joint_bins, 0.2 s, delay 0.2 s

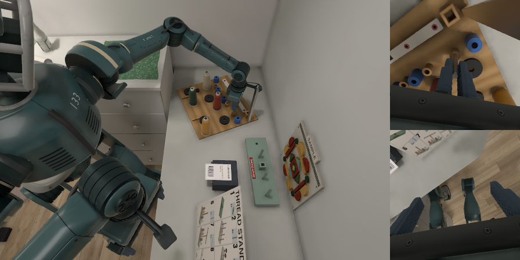R joints 111 32 -87 105 -68 99 -105, 399 -99 374, 0 0 -100, 0 -100 0, 110. L joints 77 75 -100 77 92 -67 2, 423 537 76, 0 0 -100, 0 -100 0, 9. Torso joints 279. Base. Camera 553 -143 858, -26 51 -82, 91 41 -4

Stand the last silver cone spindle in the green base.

128 128 128 128 128 128 128 255 136 134 134 136 125 115 131 14 128 128 128 128
